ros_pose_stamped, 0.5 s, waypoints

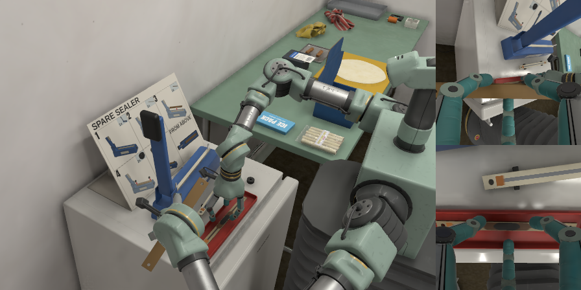R 431 46 39, 0 0 -100, -57 -82 0, 57, tips 0 -46 147, 38 22 147, -17 10 151. L 466 290 203, 39 -60 -70, 31 -63 71, 46, tips 0 36 146, 31 -17 147, -19 -11 150. Base. Camera 102 903 968, 32 -74 -59, -90 -44 6
right_pose: {position: {x: 0.4312, y: 0.0462, z: 0.0388}, orientation: {x: 0.954, y: -0.300, z: 0.000, w: 0.000}}
right_gripper: {position: 0.0572}
right_thumb: {thumb_x: 0.0000, thumb_y: -0.0462, thumb_z: 0.1473}
right_index: {index_x: 0.0381, index_y: 0.0218, index_z: 0.1467}
right_middle: {middle_x: -0.0169, middle_y: 0.0101, middle_z: 0.1512}
left_pose: {position: {x: 0.4661, y: 0.2903, z: 0.2027}, orientation: {x: 0.894, y: 0.223, z: 0.126, w: 0.368}}
left_gripper: {position: 0.0462}
left_thumb: {thumb_x: 0.0000, thumb_y: 0.0359, thumb_z: 0.1459}
left_index: {index_x: 0.0312, index_y: -0.0175, index_z: 0.1471}
left_middle: {middle_x: -0.0187, middle_y: -0.0109, middle_z: 0.1504}
base: {forward: 0.0000, left: 0.0000, turn_left: 0.000}

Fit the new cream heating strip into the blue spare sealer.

right_pose: {position: {x: 0.4749, y: -0.0309, z: 0.0658}, orientation: {x: 0.967, y: -0.253, z: 0.000, w: 0.001}}
right_gripper: {position: 0.0612}
right_thumb: {thumb_x: 0.0000, thumb_y: -0.0452, thumb_z: 0.1463}
right_index: {index_x: 0.0391, index_y: 0.0228, index_z: 0.1467}
right_middle: {middle_x: -0.0220, middle_y: 0.0128, middle_z: 0.1491}
left_pose: {position: {x: 0.4659, y: 0.2900, z: 0.2030}, orientation: {x: 0.894, y: 0.223, z: 0.127, w: 0.367}}
left_gripper: {position: 0.0314}
left_thumb: {thumb_x: 0.0000, thumb_y: 0.0339, thumb_z: 0.1455}
left_index: {index_x: 0.0269, index_y: -0.0185, index_z: 0.1463}
left_middle: {middle_x: -0.0106, middle_y: -0.0062, middle_z: 0.1470}
base: {forward: 0.0002, left: 0.0000, turn_left: 0.000}
